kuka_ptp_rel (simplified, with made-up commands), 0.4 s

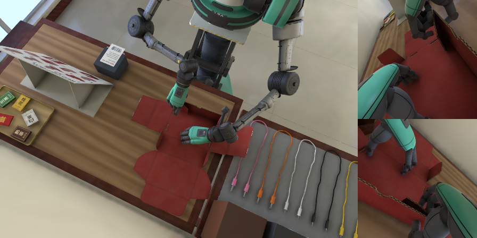R joints 44 25 -63 113 12 -91 65, 452 -14 38, -1 0 -100, 100 0 -1, 15, tips 15 24 105, 18 63 105, 6 44 71, -10 40 63, -21 39 57. L joints 48 30 -42 78 76 -71 -53, 546 109 16, 2 -1 -100, -23 97 -1, 87, tips 15 6 124, 21 -96 125, 4 -96 124, -12 -98 121, -27 -97 106. Torso joints 243. Base. Camera 822 120 975, -32 -11 -94, -42 91 3

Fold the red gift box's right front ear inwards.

R: PTP_REL {A1 0.02, A2 -0.36, A3 -0.47, A4 0.28, A5 0.10, A6 0.37, A7 -0.84}
R: GRIP(0.0)
R: SET_thumb({thumb_x 1.0, thumb_y 7.8, thumb_z -1.8})
R: SET_index({index_x 0.9, index_y -5.7, index_z -0.8})
R: SET_middle({middle_x 0.0, middle_y 0.4, middle_z -3.9})
R: SET_ring({ring_x 0.0, ring_y 0.1, ring_z -2.3})
R: SET_little({little_x -0.3, little_y -0.1, little_z -2.2})
L: PTP_REL {A1 0.01, A2 -0.02, A3 0.04, A4 -0.17, A5 0.08, A6 -0.01, A7 -0.15}
L: GRIP(83.7)
